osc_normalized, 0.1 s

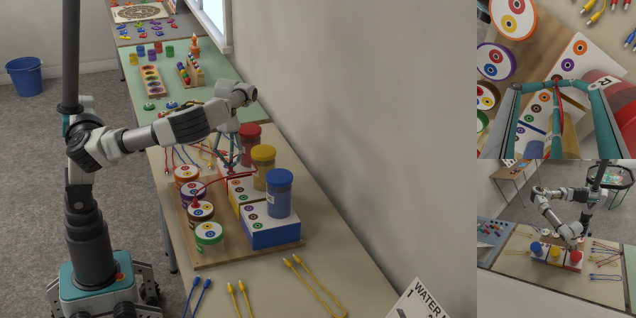R 559 -108 142, 0 0 -100, 100 7 0, 5, tips 0 -9 198, 8 4 198, -8 4 198. Base. Camera 163 -1726 1224, 22 81 -54, 96 -28 -3

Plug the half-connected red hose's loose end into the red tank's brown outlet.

[0.001, -0.003, -0.018, 0.000, 0.000, 0.000, 1.00, 0.000, 0.000, 0.000, 0.000, 0.000, 0.000, 0.000, 0.000, 0.000, 0.000, 0.000, 0.000]
